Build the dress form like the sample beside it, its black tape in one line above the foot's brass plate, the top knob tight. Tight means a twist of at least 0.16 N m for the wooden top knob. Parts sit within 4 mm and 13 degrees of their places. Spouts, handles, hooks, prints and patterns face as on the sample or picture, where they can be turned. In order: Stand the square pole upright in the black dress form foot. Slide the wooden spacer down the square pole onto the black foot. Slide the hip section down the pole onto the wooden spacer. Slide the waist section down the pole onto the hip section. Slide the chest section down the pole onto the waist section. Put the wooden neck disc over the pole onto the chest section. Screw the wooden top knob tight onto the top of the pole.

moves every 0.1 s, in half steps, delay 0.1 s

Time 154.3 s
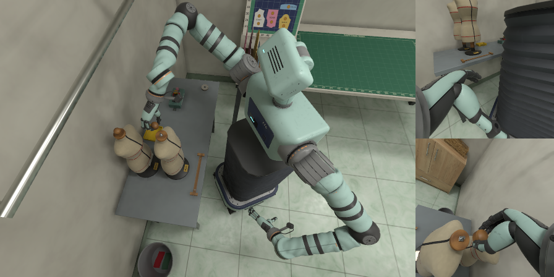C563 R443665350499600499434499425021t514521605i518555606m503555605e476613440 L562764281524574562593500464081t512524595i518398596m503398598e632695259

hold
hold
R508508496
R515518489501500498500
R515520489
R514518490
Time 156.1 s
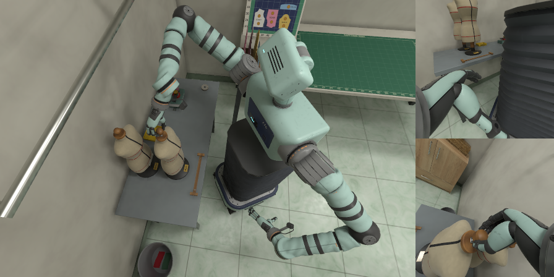C563 R447672347500600500434500425021t514521605i518555606m503555605e474614437 L562764281524574562593500464081t512524595i518398596m503398598e632695259

R502504501
R503506502t501520494i499485495
R503508502
R500508503
R500508503
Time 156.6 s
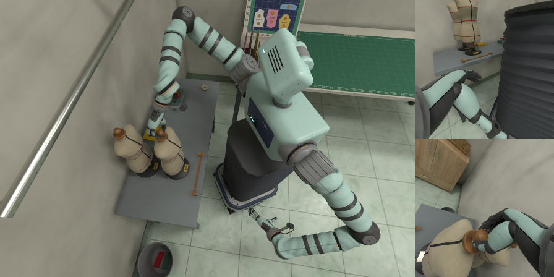C563 R447674347500600500434500425021t513521605i518554606m503555605e474615437 L562764281524574562593500464081t512524595i518398596m503398598e632695259

hold
hold
hold
R500500503500518500500
R500500503500540500500t502519494i498487495m501494498
R502500501501570498500
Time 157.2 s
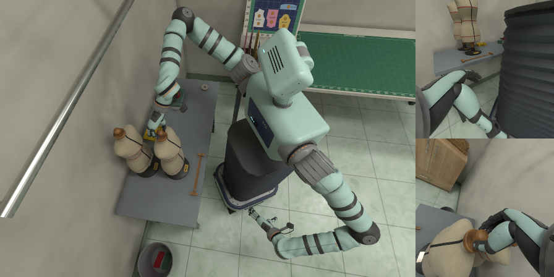C563 R447675347500600500430500429021t513521605i519554606m503555605e474615436 L562764281524574562593500464081t512524595i518398596m503398598e632695259

R502500501501596498500t503518495e507456421
R500500500502606501500t503520494
R500500500502608501500t503522493i500486495m500493498
R500500503502608501500
R500500503502608501500
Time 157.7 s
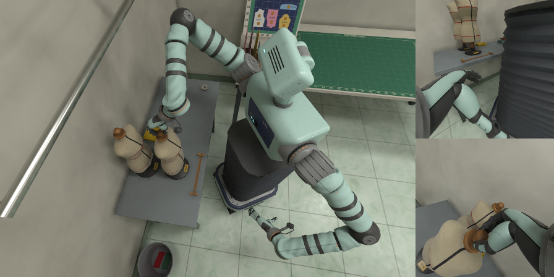C563 R446675347501600500400501506021t512521605i517554605m504555605e475605416 L563764281524574562593500464081t512524595i518398596m503398598e632695259

R500500503500608500500t504522493
R499500504500608500500
R501500506502606501500
R502500504502606501500t504521494
R503500502500608500500
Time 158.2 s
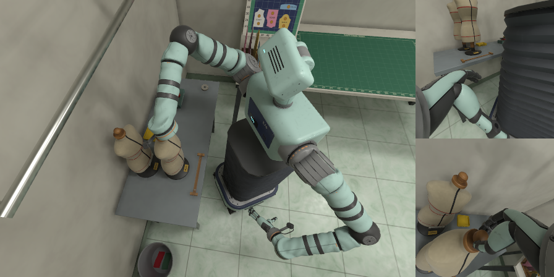C563 R446675347500600500454500589021t513521605i518554605m504555605e477606393 L562764281524574562593500464081t512524595i518398596m503398598e632695259

R502500504500608500500
R500500503500606500500
R500500503500606500500
R502500504500608500500
R502500504500608500500t503520494i499487496m500494498
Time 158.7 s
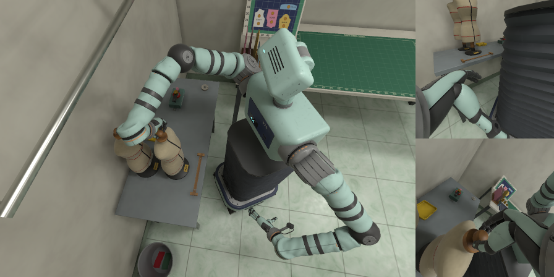C563 R446675347500600500551500586021t513521605i518554605m504555605e474616385 L562764281524574562593500464081t512524595i518398596m503398598e632695259

R501500506500606500500
R501500506498606499500
R502500504498608499500
R502500504500608500500t503519494
R502500504500608500500t503519495i499488496
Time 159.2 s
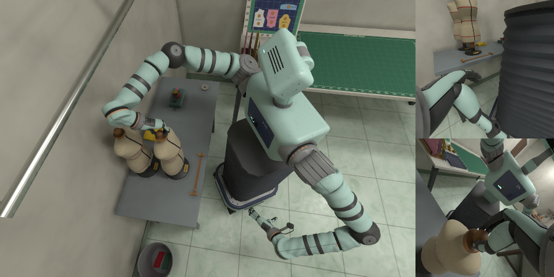C563 R446675348500600500600500501021t513521605i518554605m503555605e464624403 L562764281524574562593500464081t512524595i518398596m503398598e632695259

R503500502497608500500
R502500501497608500500
R500500503498610499500
R502500501498608499500
R502500501497602500500
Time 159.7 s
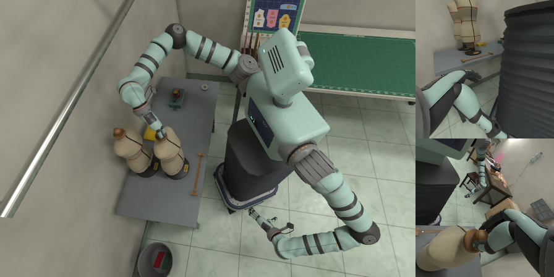C563 R447675348499600501552501415021t514521605i518554605m503555605e466624429 L562764282524574562593500464081t512524595i518398596m503398598e632695259

R502498501497580500500
R502498501497554500500
R502498501498528499500
hold
hold
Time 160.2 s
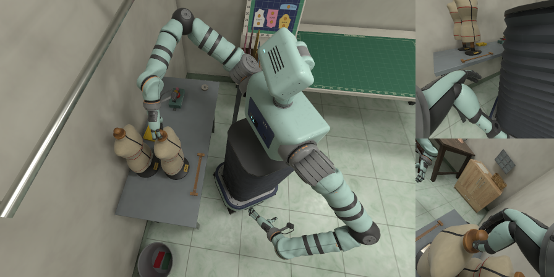C563 R447675347500600500491500400021t514521605i518554605m503555605e473616437 L562764281524574562593500464081t512524595i518398596m503398598e632695259

R500500503499496502500t502514496i499491497m500496499
R500500503499492502500t501505499i500497499m500499500
R500498503500480500500t500499500i500501500m500501500
R500500503502462501500t500499500i500501500m500501500
R500500503502434501500t499498500i500501500m500502500
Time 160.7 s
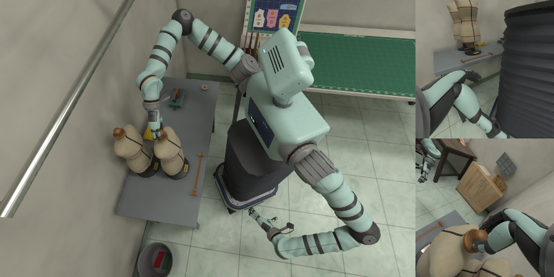C563 R447675347500600500498500400023t514520605i518555605m503555605e472618437 L562764281524574562593500464081t512524595i518398596m503398598e632695259

R500498503500410500500t499498500i500502500m500502500
R500496503498402499500t499495500i500506500m500506500
R502496501500400500500t499495500i500509500m500507500
R502498501500400500500t499497500i500506500
R502498501500398500500
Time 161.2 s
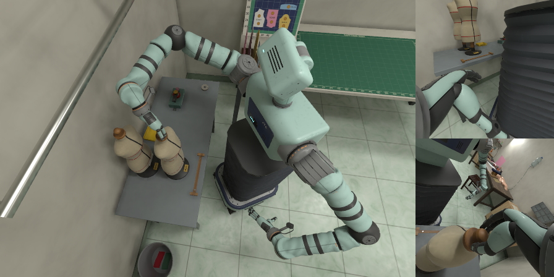C563 R446675348500600500571500430034t513515605i518562606m503562605e464626424 L562764282524574562593500464081t512524595i518398596m503398598e632695259

R503496502502398501500t500501500
R502496501502400501500
R500498503502400501500
R500498503500400503500
R500496503500400503500
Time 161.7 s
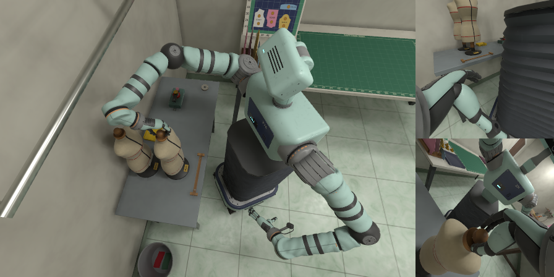C563 R446676348501600500598499519037t513514605i518564606m503564605e465625399 L562764281524574562593500464081t512524595i518398596m503398598e632695259

R500496503500398503500
R499496504500398503500
R499496504502398504500
R499496504500400503500
R499496504502400501500
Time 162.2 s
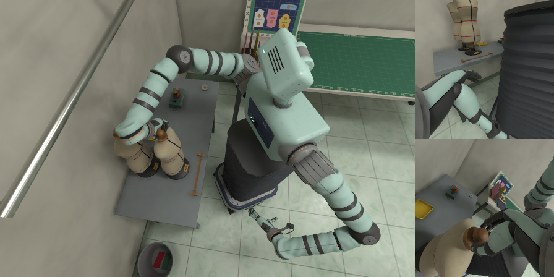C563 R446675347500600500539500592037t513515605i518564606m503564605e473616386 L562764281524574562593500464081t512524595i518398596m503398598e632695259

R500496503502400501500
R502498501500400500500
R502498501498402499500
R503496502497402500500
R502496504499402502500
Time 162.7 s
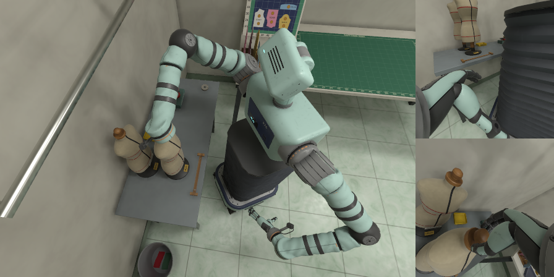C563 R446676347501600501446500584037t513515605i518564606m503564605e477607395 L562764281524574562593500464081t512524595i518398596m503398598e632695259

R502496504500402500500
R502496501498402499500
R502498501498402499500
R502498504500402500500
R501498506498400499500
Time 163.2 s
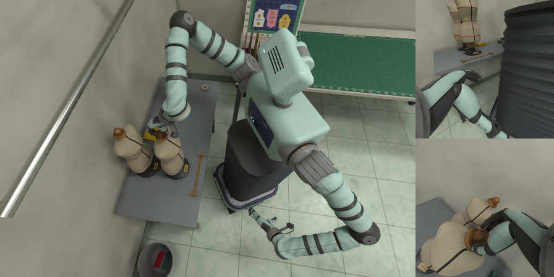C563 R447675347500600501400500504037t513515605i518564606m503564605e475606416 L562764281524574562593500464081t512524595i518398596m503398598e632695259

R502498504498400499500
R499498504498406499500
R499498504498428499500
R498498503498454499500
R499498502498476499500
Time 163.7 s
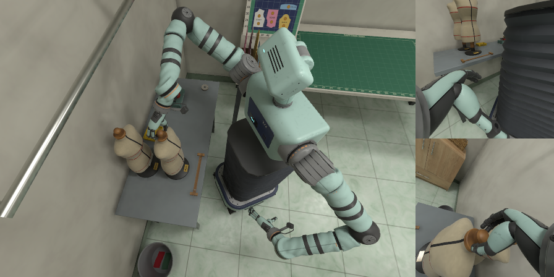C563 R447675347499600501434500425037t513515605i518564606m503564605e473615437 L562764282524574562593500464081t512524595i518398596m503398598e632695259

hold
hold
R499496504t500504500i500497500m500497500
R497496505t500506500i500491500m500491500
Rt500506500i500494500m500490500
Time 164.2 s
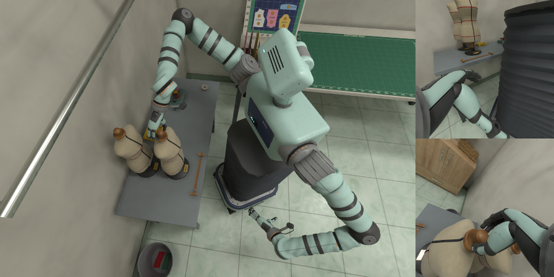C563 R447675347500600500442500418037t513515605i518564606m503564605e473617438 L562764281524574562593500464081t512524595i518398596m503398598e632695259

Rt500506500i500494500m500494500
Rt500501500i500498500m500499500
Rt500512497i499492498m500497499
Rt502524492i499485495m500493497
Rt503529489i499482493m501491496
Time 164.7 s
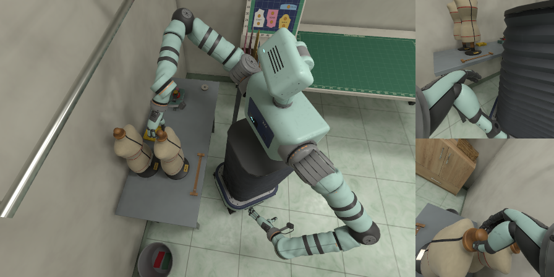C563 R446675347500600500442500418022t513521605i518557606m503555606e473617438 L562764281524574562593500464081t512524595i518398596m503398598e632695259

Rt502520493i499486495m501494497
R502496504500504500500t502517495i499488496m501495498
R502496504500518500500t502516495m500495498
R502496501500536500500
R503496500501564498500
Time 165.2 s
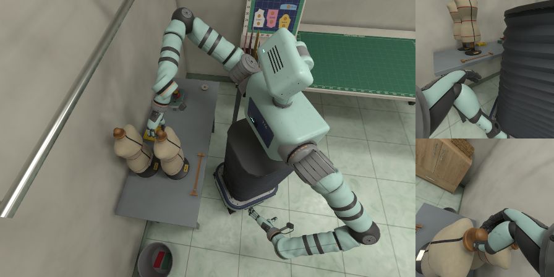C563 R446675348500600500434500425021t513522604i517556605m503555605e473616438 L562764282524574562593500464081t512524595i518398596m503398598e632695259

R504496501500590500500e508458437
R502496501502600501500t502519494i500487496
R502496501502600501500t502522492i500485495m500494497
R502496501502602501500t503525491i500484494m500493497
R503496502500602500500
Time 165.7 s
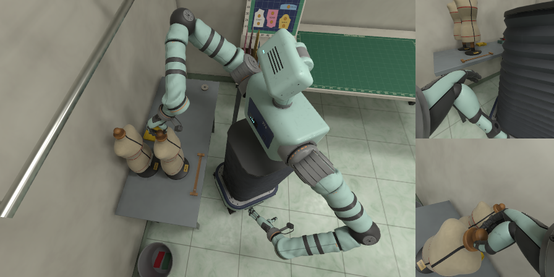C563 R446675348501600500400501501021t512522604i518556605m503555605e475607421 L562764281524574562593500464081t512524595i518398596m503398598e632695259

R503496502500602500500t504524491
R502496504502602501500
R502496504502602501500
R503496502500600500500
R503496502500600500500
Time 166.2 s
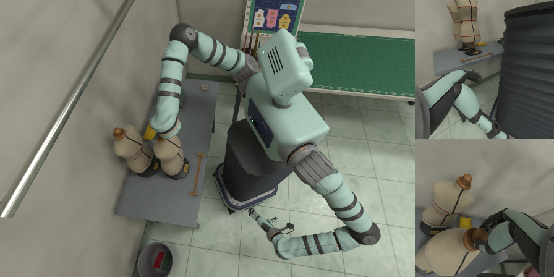C563 R446675348500600500445500584020t512522604i519556605m503555605e477606397 L562764281524574562593500464081t512524595i518398596m503398598e632695259

R503496502500600500500
R503496502500600500500
R500496503500598500500t505523492i498484495m501493498
R500498503500598500500
R502498504500600500500
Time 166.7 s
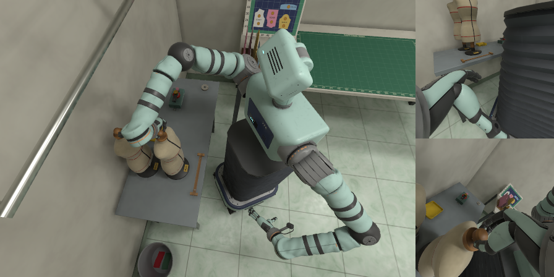C563 R446675347500600500538500592021t513522604i519556605m503555605e475613386 L562764281524574562593500464081t512524595i518398596m503398598e633695259

R502498504500600500500t504522492
R500498503498598499500
R499498504497598500500t503521493i498485495m500494498
R501498506499600502500t503520493
R502498504500600500500m501495498
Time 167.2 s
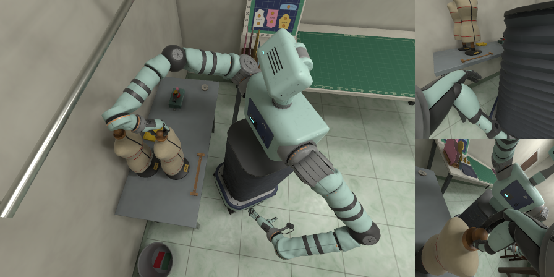C563 R446675347500600500598500521021t514522604i518557605m503554605e466623395 L562764281524574562593500464081t512524595i518398596m503398598e633695259

R502498504500600500500
R502496504499602502500t502520493
R500496503496602502500
R502496501496600502500t502522493i499484495m500494498
R503496502497600500500
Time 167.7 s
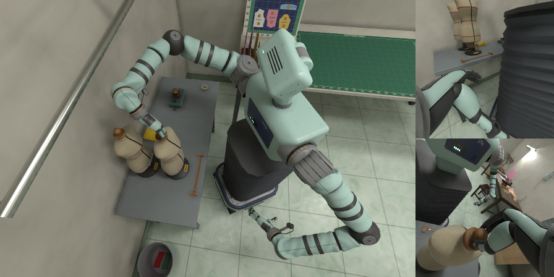C563 R446675347500600501572501431021t514522604i518557605m504554605e464626421 L562764281524574562593500464081t512524595i518398596m503398598e633695259

R503496502499600502500t502522492
R503496502499596502500
R502496501496574502500
R503496500496548502500e523466512
R504496501499524502500t502518494i499486495m501495498
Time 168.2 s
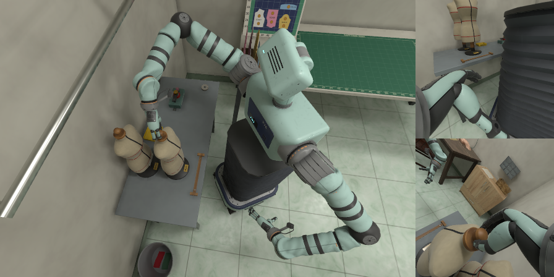C563 R446676348501600500497500400021t514522604i518557605m503554605e471620437 L562764282524574562593500464081t512524595i518398596m503398598e632695259

Rt501515496i500488497m501497499
hold
hold
Ri499488496
hold
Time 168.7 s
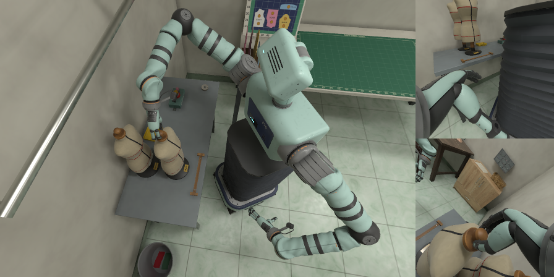C563 R446675348500600500491500400021t513522604i518556605m504555605e473617437 L562764281524574562593500464081t512524595i518398596m503398598e632695259

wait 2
R502496501500498500500t501508498i499494498m500498499
R502496501500494500500t501500500i500500501m500499500
R503496502500480500500t500499500i500501500m500501500
R503496502500462500500t500499500i500501500m500502500
R500496503500436500500t499498500i500502500m500503500
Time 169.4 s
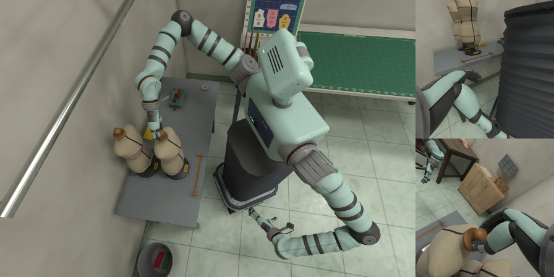C563 R446675347500600500503500400025t514520605i518558606m504555605e472618437 L562764281524574562593500464081t512524595i518398596m503398598e632695259

R499498502500412500500t499498500i500503500m500503500
R500498500500400500500t499494500i500506500m500507500
R503498500500398500500t499496500i500504500
R504498501500400500500
R503498502499400502500
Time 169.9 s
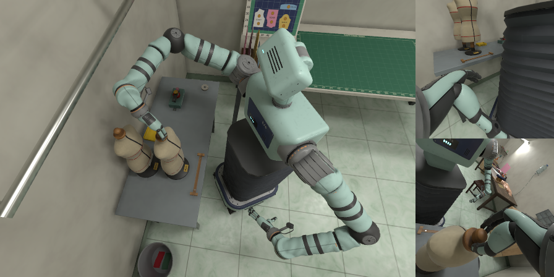C563 R446675347500600500578500437036t513515605i518564606m504563605e464626424 L562764281524574562593500464081t512524595i518398596m503398598e632695259

R503498502500398503500
R503498502502398501500
R503496502502400501500
R502498504500400503500
R502498504502400504500
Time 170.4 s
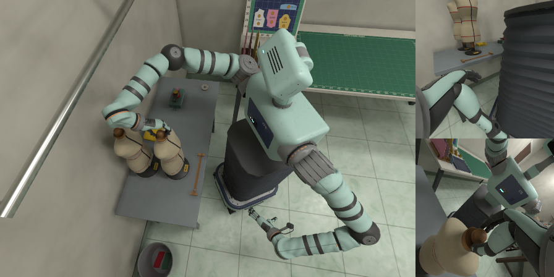C563 R447675347501600499596499529037t513514605i518564606m504564605e465625399 L562764281524574562593500464081t512524595i518398596m503398598e633695259

R501496506502400504500
R500496507500398503500
R500496507502398501500
R501496506502400501500
R499496504500400503500
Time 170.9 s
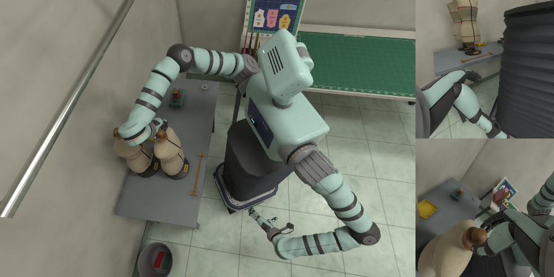C563 R447675347501600500531500595037t513514605i518564606m504564605e473616386 L562764281524574562593500464081t512524595i518398596m503398598e633695259

R499498504500400503500
R502498504500400500500
R502496504500402500500
R500496503499402502500
R500496503498400499500
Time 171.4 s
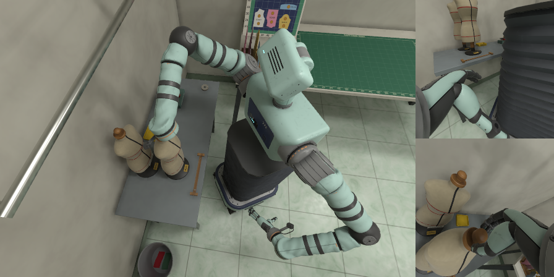C563 R446675347500600501438499579037t513514605i518564606m504564605e477606395 L562764281524574562593500464081t512524595i518398596m503398598e632695259

R500496503498400499500
R500498503500402500500
R499498504500402500500
R500496503498402499500
R500498503498402499500
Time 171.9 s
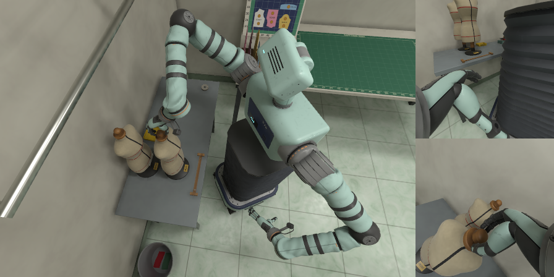C563 R446675347500600501400500493037t513514605i518564606m504564605e475606417 L562764281524574562593500464081t512524595i518398596m503398598e632695259

R499498504498402499500
R499498504498406499500
R499498502498428499500
R499498502498452499500
R499498502498476499500
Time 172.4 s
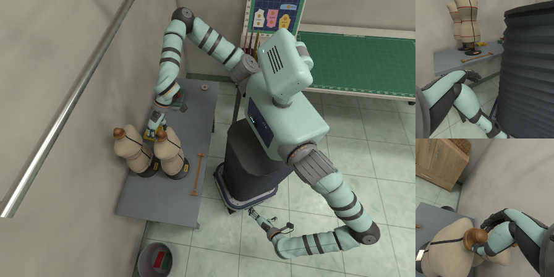C563 R446675348499600501437500422037t513514605i518564606m504564605e473615437 L562764282524574562593500464081t512524595i518398596m503398598e632695259

hold
hold
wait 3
R500498503
hold
hold
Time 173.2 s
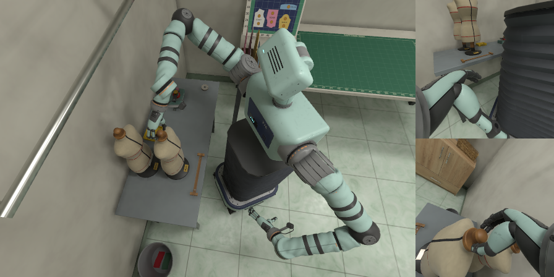C563 R446675348500600500442500419037t513514605i518564606m504564605e473617438 L562764281524574562593500464081t512524595i518398596m503398598e632695259

Rt500505500i500496500m500497500
Rt500507500i500494500m500492500
Rt500507500i500493500m500490500
Rt500506500i500493500m500495500
Rt500501500i500498500m500500499
Rt501513497i499492498m500498499
Rt502524492i499485495m500494498
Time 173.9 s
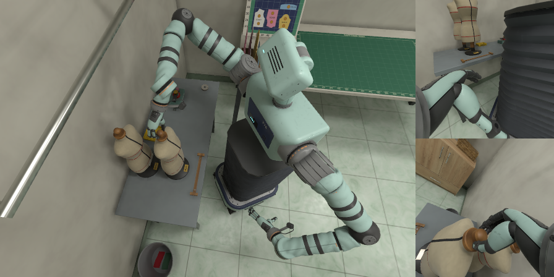C563 R446675348500600500442500419024t513520605i518557606m504556605e473617438 L562764281524574562593500464081t512524595i518398596m503398598e632695259

Rt503528489i499481493m500491497
R502498501500502500500m500492497
R502498501500516500500i499480493m501492497
R502496504500536500500t502524491
R503498502501566498500t502523492i498482494
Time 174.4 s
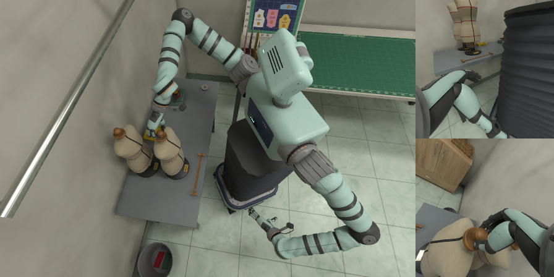C563 R446675348500600500435500424020t512523604i519557606m504555604e473617438 L562764282524574562593500464081t512524595i518398596m503398598e632695259

R504498501501590498500t503521493i497484494m500493498e505458437
R502498501500598500500t504519494i498485495m500494498
R502498501502600501500t505518495i499486496
R502498501502602501500t505517495i499487496m500495499
R503498502500602500500i498488496
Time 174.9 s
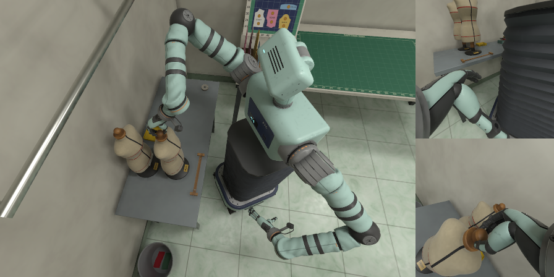C563 R446675348501600500400501501021t511522605i519556606m504554605e474608421 L562764281524574562593500464081t512524595i518398596m503398598e632695259

R502498504500602500500t504516495m500496499
R502498504502602501500
R503498502502602501500t503517495i499487496
R503498502500602500500t504520494i499486496m501495498
R502498501501600498500t504521494i499485496
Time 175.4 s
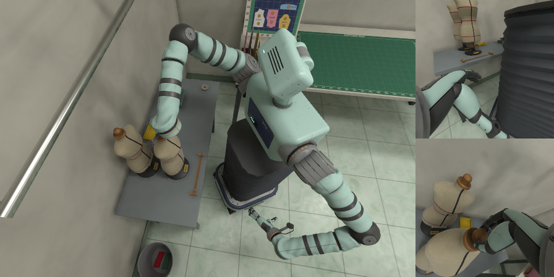C563 R446675348500600500437500578021t512522604i518556605m503554605e477606398 L562764281524574562593500464081t512524595i518398596m503398598e632695259

R502498501501600498500i499485495
R503498502500600500500m500495498
R502498504499598502500t503520494i499485495
R500498503499598502500
R500498503498598499500t503519494i499486496
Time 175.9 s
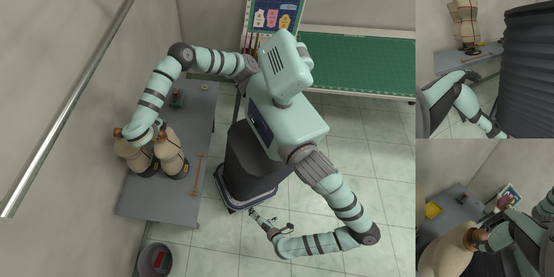C563 R446676347500600500539500592020t512522605i518556606m503554605e475614386 L562764281524574562593500464081t512524595i518398596m503398598e632695259

R500498503498600499500
R500498503500600500500
R502498504500598500500t504518495
R501498506500600500500
R501498506499600502500
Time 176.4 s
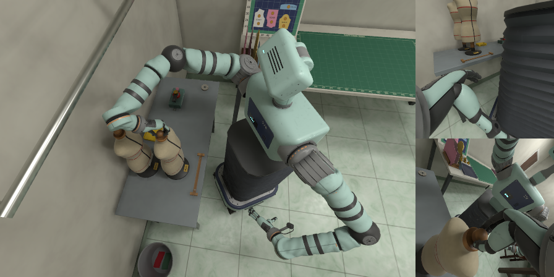C563 R446676347500600501598500521021t513522605i518556606m503554605e466624395 L562764281524574562593500464081t512524595i518398596m503398598e633695259

R502498504499600502500
R500498503497602500500
R500498503497602500500
R500498503499600502500
R502498504499600502500
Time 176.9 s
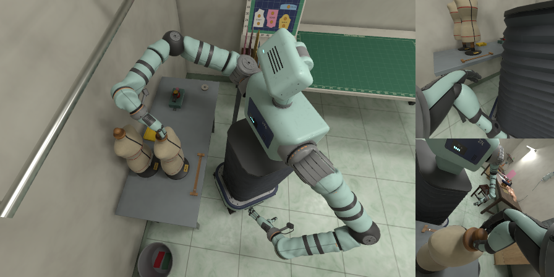C563 R446676348500600501572501431021t513522605i518556606m503554605e463628421 L562764281524574562593500464081t512524595i518398596m503398598e633695259

R503498502499600502500
R502498501498596503500
R502496501496574502500e531460529
R504496501497548500500
R504498501499524502500t502518495i500487496m500496499
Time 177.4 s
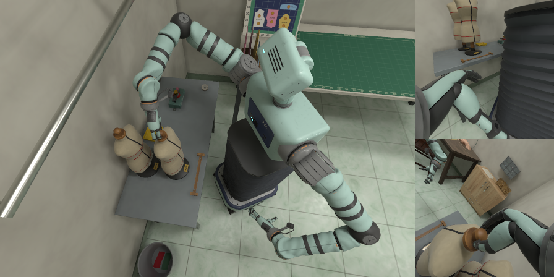C563 R446676348501600500497500400021t513522605i518556606m503554605e471620437 L562764282524574562593500464081t512524595i518398596m503398598e632695259

hold
hold
hold
R500496503500498500500t501509498i499493498m500498499
R502496501500494500500t499500500i499500500m501500500
R502498501500480500500t500499500i500501500m500501500
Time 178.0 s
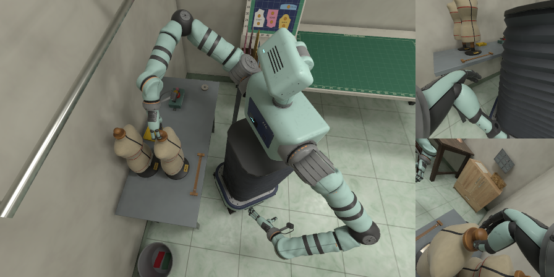C563 R446676348500600500491500400021t513522605i519557606m503554605e472618438 L562764281524574562593500464081t512524595i518398596m503398598e632695259

R503498502502462501500t500499500i500501500m500502500
R500498503502434501500t500499500i500502500m500502500
R500498503500410500500t500498500i500502500m500503500
R502498501498402499500t500493499i500507499m500507500
R503498500500400500500i500505499m500508500
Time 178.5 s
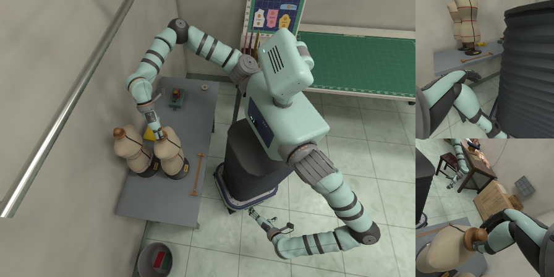C563 R446676348500600501540501408027t513519605i518560606m503557605e467625432 L562764282524574562593500464081t512524595i518398596m503398598e632695259

R503498500500398500500t500497499m500505500
R503498500500398500500
R503498502500400503500t500501500
R503498502500400503500
R502496504502400501500i499499500
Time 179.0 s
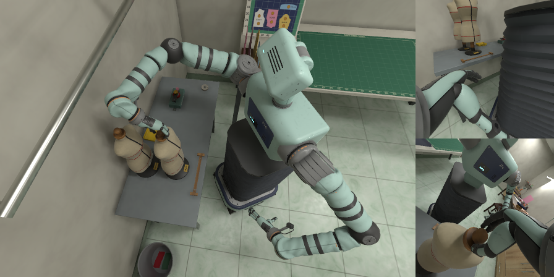C563 R446676347500600499598499481038t513514604i518565605m503564605e462628409 L562764281524574562593500464081t512524595i518398596m503398598e632695259

R502496504502400501500
R500496503500398503500
R500496503502398504500
R501496506502398504500
R500496507500398503500
